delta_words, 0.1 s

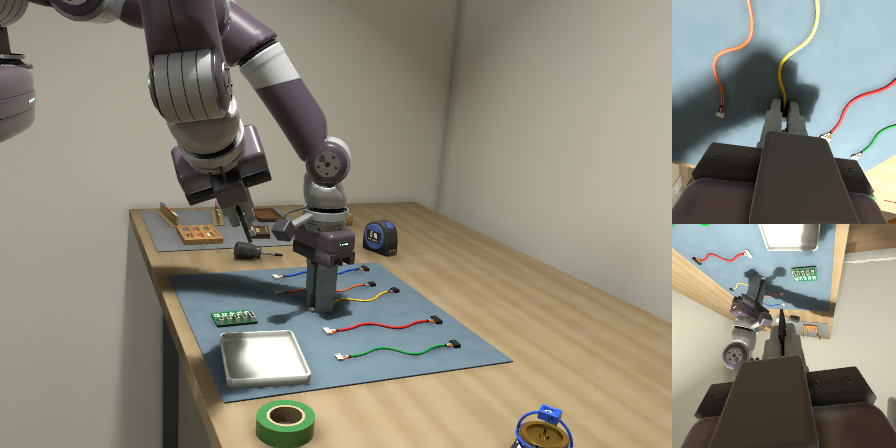R -105 194 770, 12 70 70, -92 34 -18, 8. L 1 375 941, 0 100 0, 61 0 -79, 11. Camera 387, 2 25 97, 100 -7 0

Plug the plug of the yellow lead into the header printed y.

R right 0 close 8 L right 1 away 1 tipaway 0 open 10
